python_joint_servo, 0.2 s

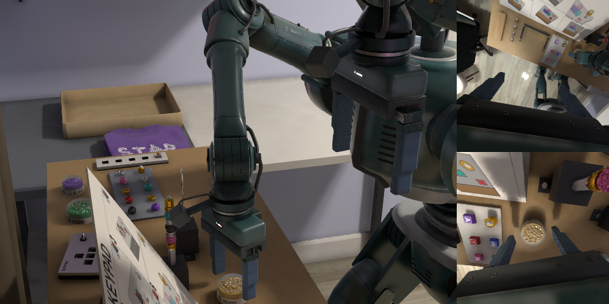R joints 121 -7 -127 85 -48 58 -122, 421 70 34, -1 1 -100, 20 -98 -2, 74. L joints -17 128 51 99 132 -108 38, 351 301 328, 0 0 -100, 0 -100 0, 110. Torso joints 317. Base. Camera 763 872 654, -35 -84 -42, -92 39 0
right.servo_j([2.108, -0.128, -2.218, 1.484, -0.844, 1.009, -2.132])
right.gripper.move(0.074)
left.servo_j([-0.295, 2.230, 0.886, 1.728, 2.310, -1.881, 0.671])
left.gripper.move(0.110)
torso.move(0.317)
base.move(0.000, 0.000, 0.000)

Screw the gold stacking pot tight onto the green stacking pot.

right.servo_j([2.067, -0.119, -2.199, 1.484, -0.904, 1.017, -2.100])
right.gripper.move(0.058)
